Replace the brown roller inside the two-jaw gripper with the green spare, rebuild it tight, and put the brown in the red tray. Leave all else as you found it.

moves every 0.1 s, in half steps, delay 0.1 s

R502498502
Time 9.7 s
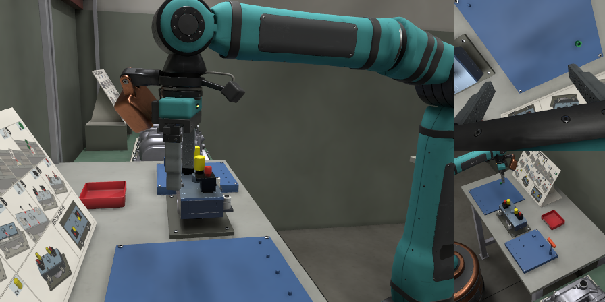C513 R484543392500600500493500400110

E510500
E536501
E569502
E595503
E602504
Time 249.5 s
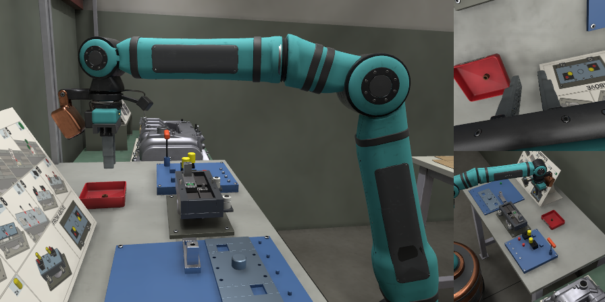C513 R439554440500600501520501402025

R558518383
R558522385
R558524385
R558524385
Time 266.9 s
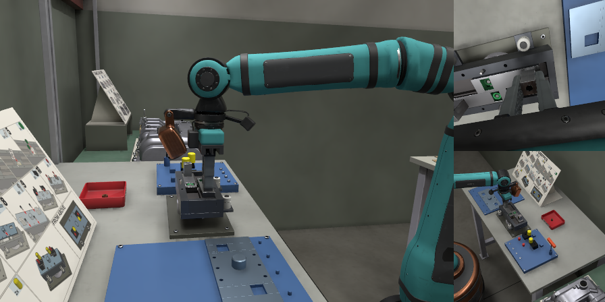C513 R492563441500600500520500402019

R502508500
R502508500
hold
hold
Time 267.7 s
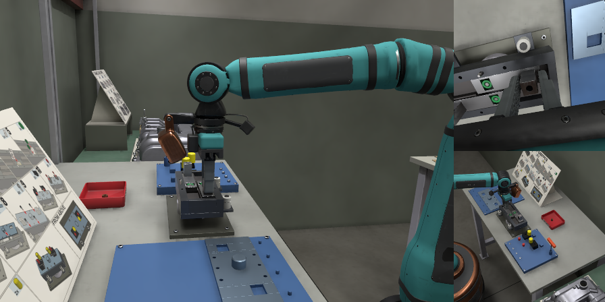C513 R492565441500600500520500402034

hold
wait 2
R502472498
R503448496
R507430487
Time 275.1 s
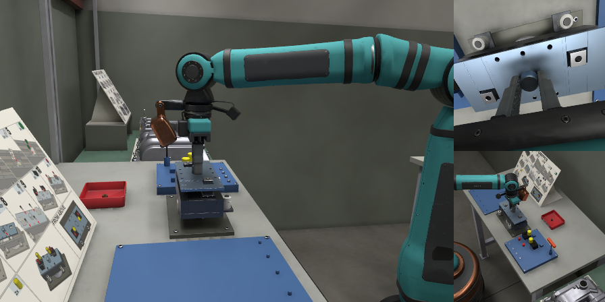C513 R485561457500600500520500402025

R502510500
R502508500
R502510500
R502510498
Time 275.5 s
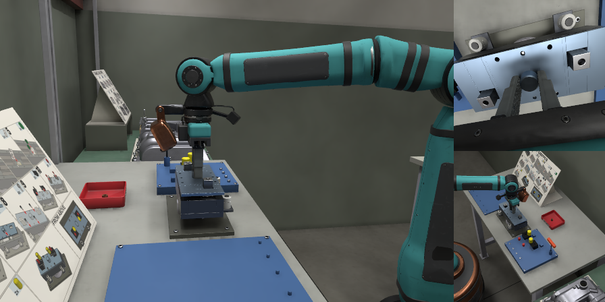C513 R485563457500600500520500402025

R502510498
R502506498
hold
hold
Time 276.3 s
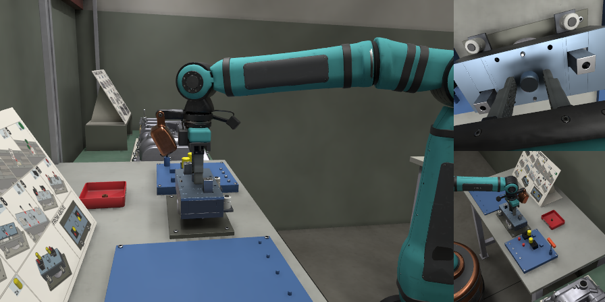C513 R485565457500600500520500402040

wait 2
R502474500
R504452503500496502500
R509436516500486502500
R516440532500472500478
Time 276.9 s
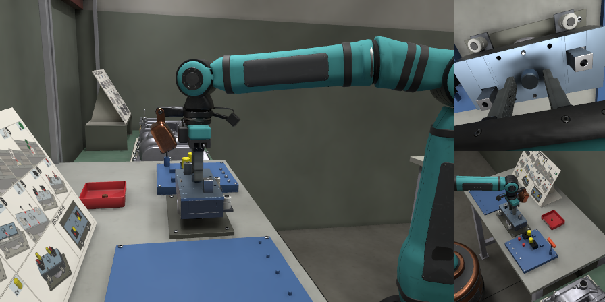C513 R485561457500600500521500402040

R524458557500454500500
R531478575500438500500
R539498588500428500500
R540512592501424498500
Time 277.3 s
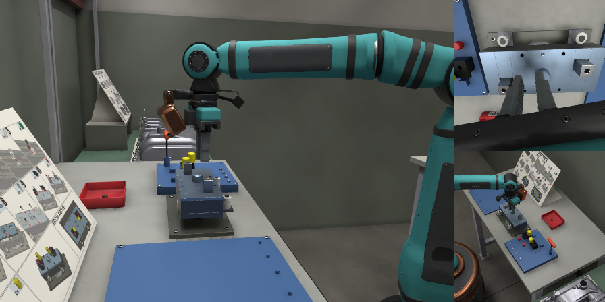C513 R489554468499600499548500412018

R540522594503422499500
R539530595503422500500
R540536595501422501500
R539546594500422500500
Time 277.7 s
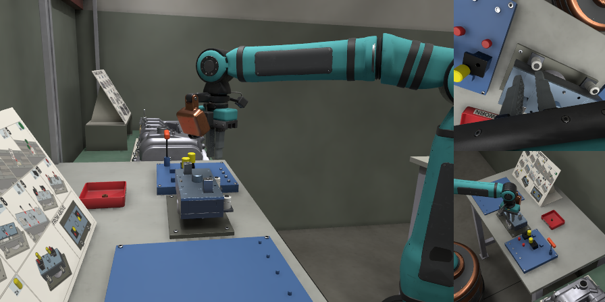C513 R496558484500600500583500444018

R540558592502422499500
R538566588502426499500
R532564572502440499500
R522552553502456500500
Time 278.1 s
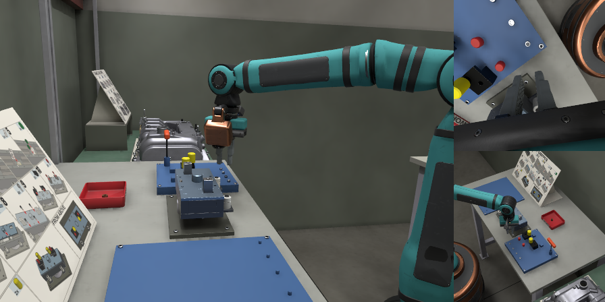C513 R502569500499600499599501488018

R512532527502476500500
hold
R504502500
hold
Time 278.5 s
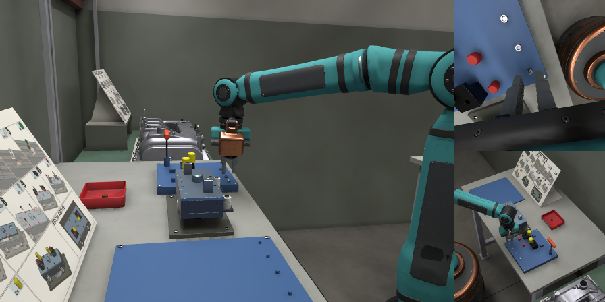C513 R504574506499600500600501503018

hold
R500514498
R500530498
R500538498
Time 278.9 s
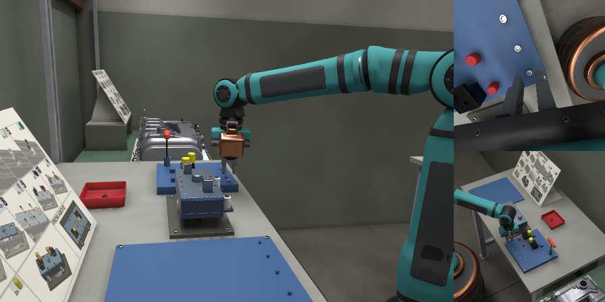C513 R504577506500600500600500503018

R502532498
R502518498
hold
hold
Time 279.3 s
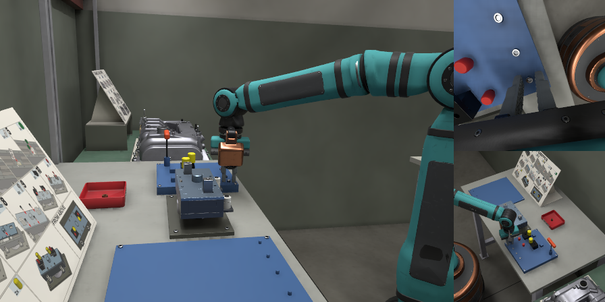C513 R504581506500600500600500502018

R502498498500500500482
hold
hold
hold
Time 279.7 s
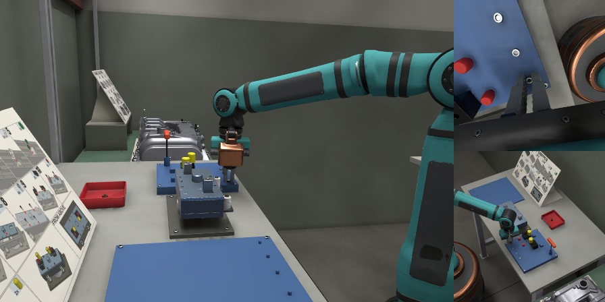C513 R504581506500600500600500502009

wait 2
R502478498
R500458496500498500500
R490434484500488500500
R479422469500476500500
R464414448500460500500
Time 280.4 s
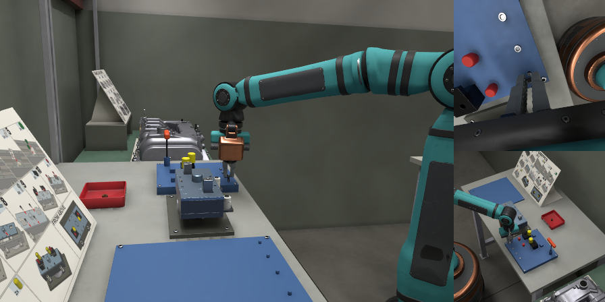C513 R503574504500600500600500506009

R454412432500448500500
R443416419500438500500
R439424411500434500500
R433436407500428500500
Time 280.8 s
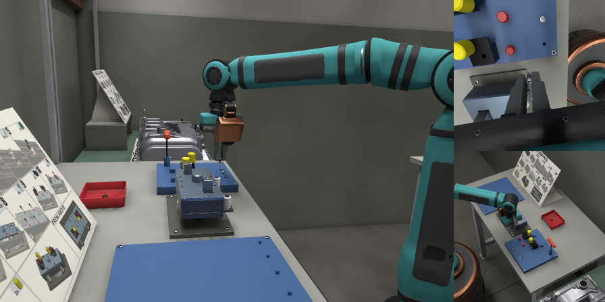C513 R495559493500600500593500538009

R430448403500424500500
R427464400498422499500
R429480399497424500500
R439500414499434501500
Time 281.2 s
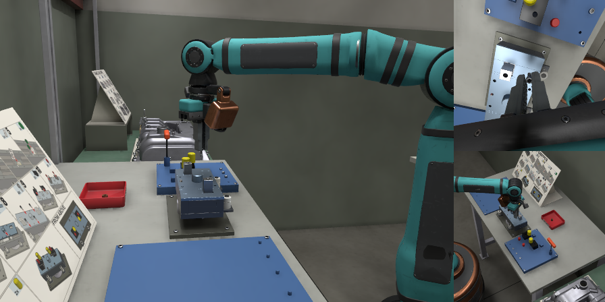C513 R482551476501600501566499575009

R452516433498448501500
R472532459498468501500
R486540478498482501500
R497532493
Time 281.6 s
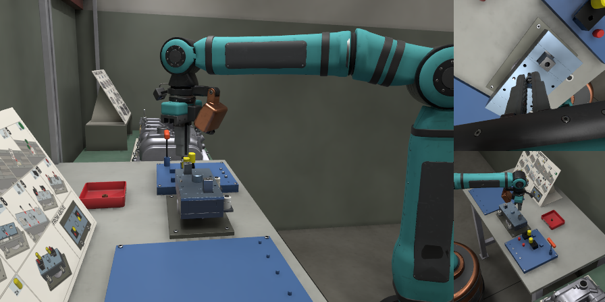C513 R474554465500600500541500591009

R501516497
hold
hold
hold
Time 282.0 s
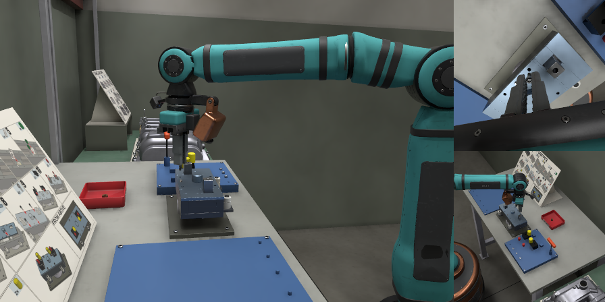C513 R474557464500600500540500592009

R502500499
R502504499
R502508499
R502510499
R502510499
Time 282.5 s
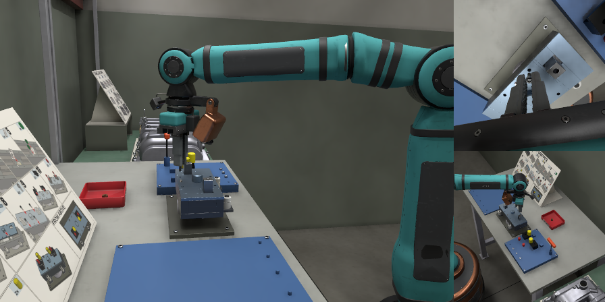C513 R474559464500600500540500592009

R502510499
R502510499
R502510499
R502508499
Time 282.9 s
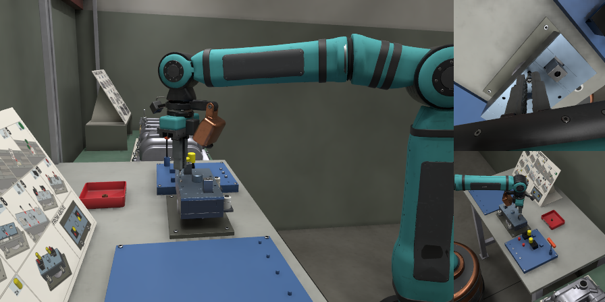C513 R474561464500600500540500592009

R502508499
R502510499
R502510499
R502510499
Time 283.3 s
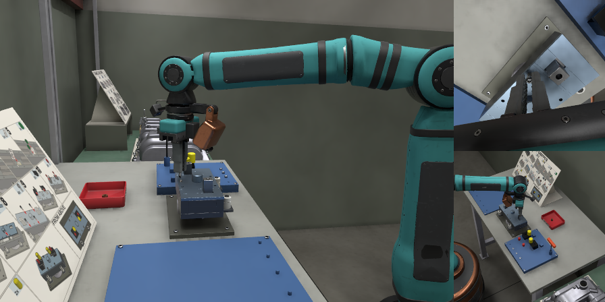C513 R474563464500600500540500592009

R502510499
hold
hold
R502500499
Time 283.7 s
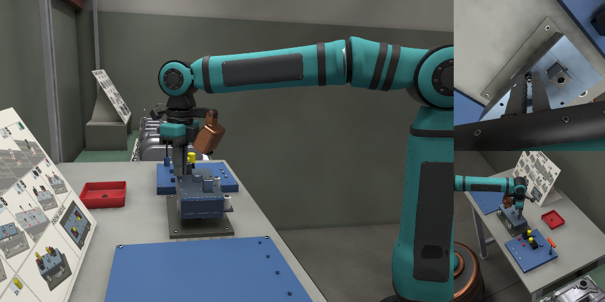C513 R474564464500600500540500592009

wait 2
R502500499500546500500
R502500499500590500500
R502500499500624500500
R502500499500630500500
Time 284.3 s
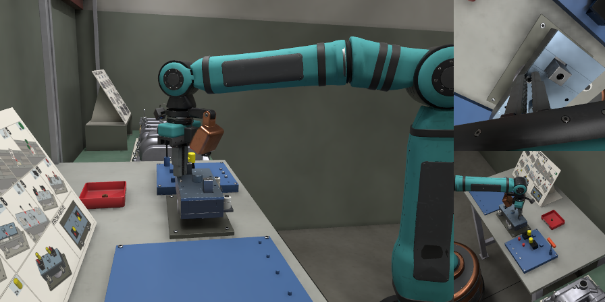C513 R474564464500600500567500574009

R501500499500632500500
R503500499500632500500
R503500499500632500500
R502500498500632502500
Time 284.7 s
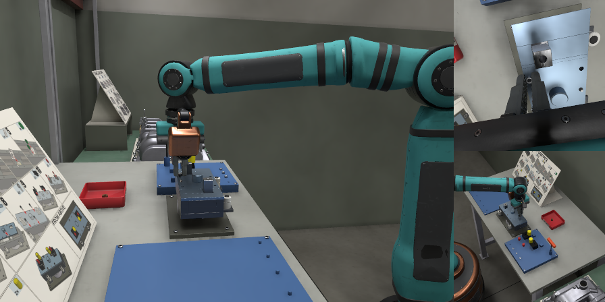C513 R474564464500600500600500494009

R502500498500632502500
R502500499501632502500
R504500498500632500500
R503500498500634500500
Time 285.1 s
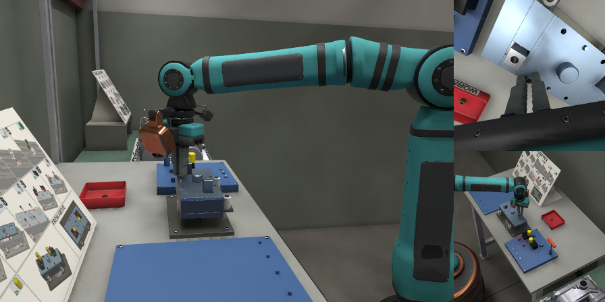C513 R474565464500600500565500424009

R503500497500634500500
R503500499500632500500
R502500499500632500500
R502500498500632500500
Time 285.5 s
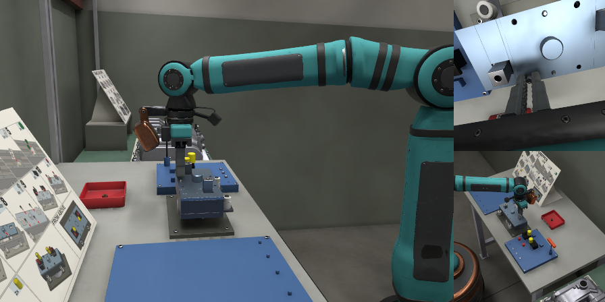C513 R474565464500600500489500401009

R502500498500632500500
R501500497500632500500
R502500499500632500500
R502500499500632500500
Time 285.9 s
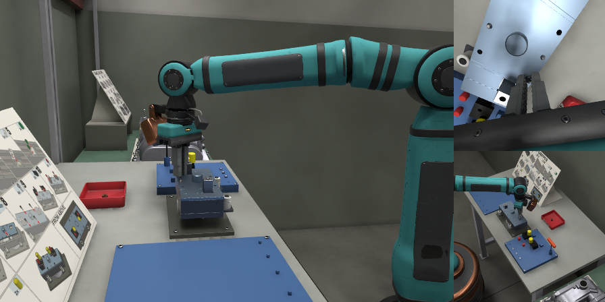C513 R474565464500600500427500431009

R501500498500632500500
R503498499500632500500
R502498499500632500500
R502498498500632500500
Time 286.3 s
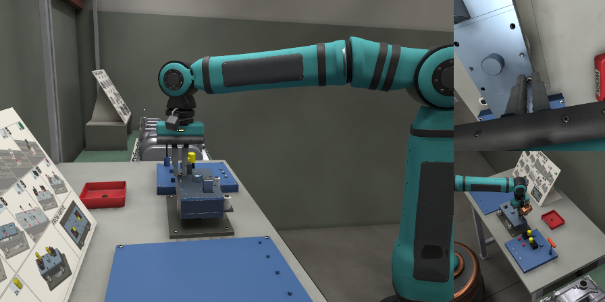C513 R474565464500600500401500515009

R502498498500632500500
R502498499500632500500
R502498499500632500500
R501498499500632500500
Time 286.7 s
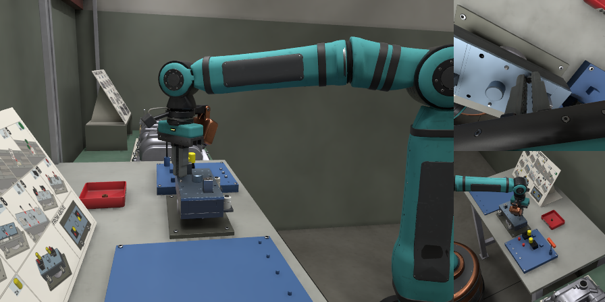C513 R474565464500600500443500582009

R503498500500630500500
R503498499500602500500
R502498498498558500500
R502498498498522500500
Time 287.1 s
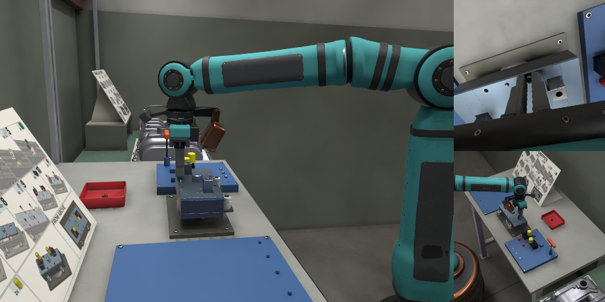C513 R474565464500600500504500600009

hold
R502498498500500500500
R502498498500500500514
R502498498500500500509
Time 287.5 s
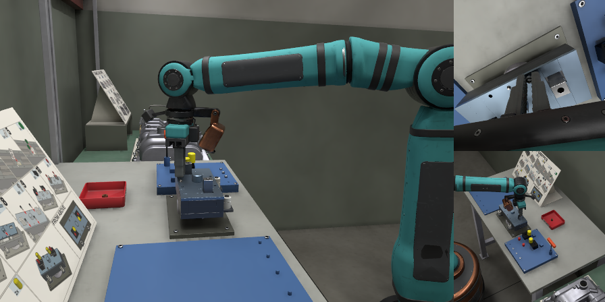C513 R474565464500600500506500600015

hold
R502498500
hold
hold
hold
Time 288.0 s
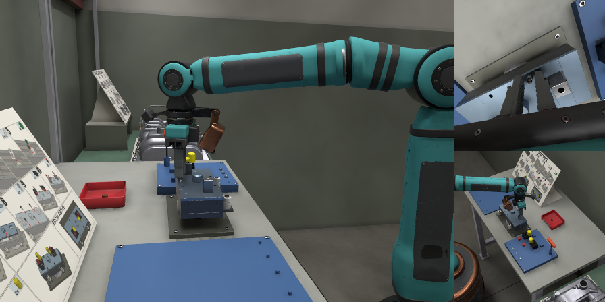C513 R474565464500600500506500600018

hold
R502476500500498500500
R504456504500494500500
R511442515500478500500
R522448533500456500500
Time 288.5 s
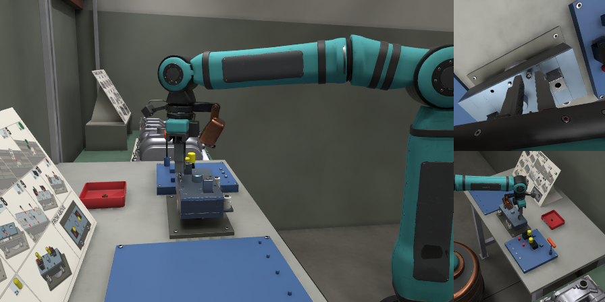C513 R474558465500600500498500600018

R533464557500426500500
R544482575500404500500
R548500584500392500500
R550514587502388501500
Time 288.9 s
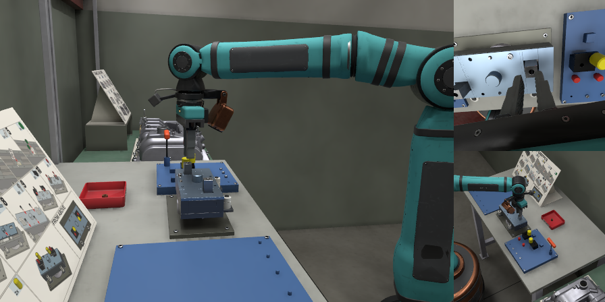C513 R480555476500600499452501587018

R550526587502386501500
R551534587502386501500
R549540587500386500500
R550544587502388499500
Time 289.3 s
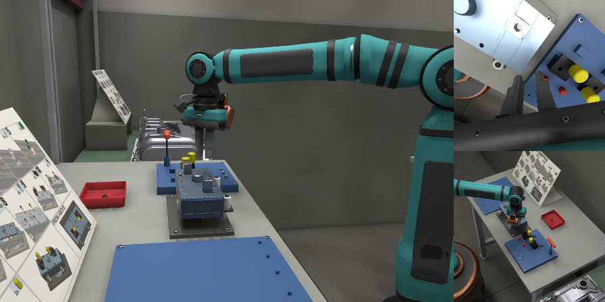C513 R489561492500600499407500536018

R551546588502388499500
R552548588502388502500
R550550587502386502500
R545544578502398500500
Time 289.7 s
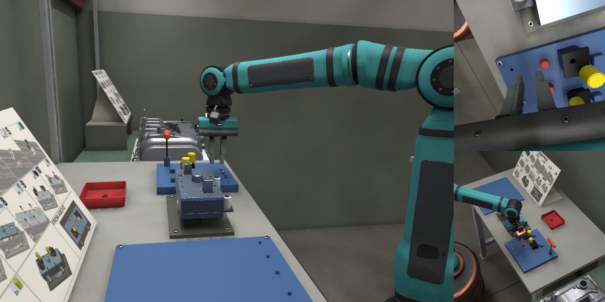C513 R497569507500600499405499468018

R536536563503416499500
R524522540503446499500
hold
R507500504502492501500
